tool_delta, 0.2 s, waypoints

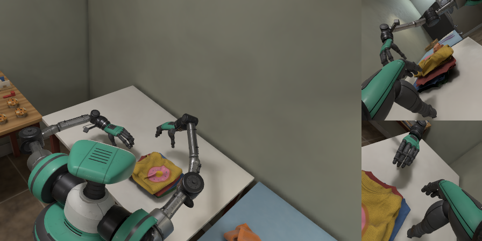R 101 1018 1109, 0 100 0, -79 0 62, 93, tips 15 -7 124, 21 101 125, 4 101 125, -12 102 122, -28 101 104. L -116 1106 1109, 53 80 -28, -71 61 37, 94, tips 15 8 124, 21 -101 125, 4 -101 125, -12 -101 122, -28 -101 104. Base. Camera 1197, 11 61 78, 98 -18 0

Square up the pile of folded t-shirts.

R495492501500501502501t500500499i500500500m501501500r500499500l499500501 L513494492495501502501t500499500i500499500m499500500r500500500l500500500 B500500500
